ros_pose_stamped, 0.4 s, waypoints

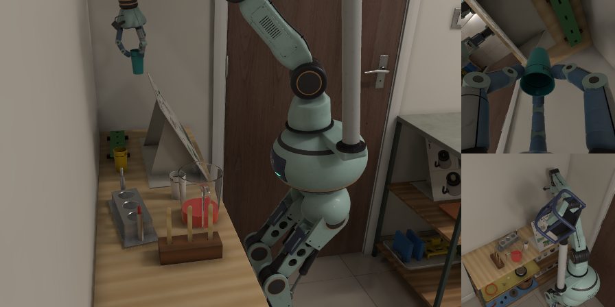R 514 -195 367, -12 -11 -99, 46 -89 4, 39, tips 0 -29 146, 23 14 146, -23 13 146. Base. Camera 576 1390 697, -22 -89 -41, -97 23 3
pose: {position: {x: 0.5140, y: -0.1945, z: 0.3667}, orientation: {x: 0.969, y: 0.232, z: -0.070, w: 0.039}}
gripper: {position: 0.0385}
thumb: {thumb_x: 0.0000, thumb_y: -0.0285, thumb_z: 0.1464}
index: {index_x: 0.0234, index_y: 0.0137, index_z: 0.1463}
middle: {middle_x: -0.0225, middle_y: 0.0134, middle_z: 0.1460}
base: {forward: 0.0000, left: 0.0000, turn_left: 0.000}

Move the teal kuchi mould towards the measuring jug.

pose: {position: {x: 0.4880, y: -0.0490, z: 0.3737}, orientation: {x: 0.897, y: 0.435, z: -0.058, w: 0.051}}
gripper: {position: 0.0236}
thumb: {thumb_x: 0.0000, thumb_y: -0.0202, thumb_z: 0.1438}
index: {index_x: 0.0131, index_y: 0.0082, index_z: 0.1426}
middle: {middle_x: -0.0132, middle_y: 0.0075, middle_z: 0.1418}
base: {forward: 0.0000, left: -0.0002, turn_left: 0.000}
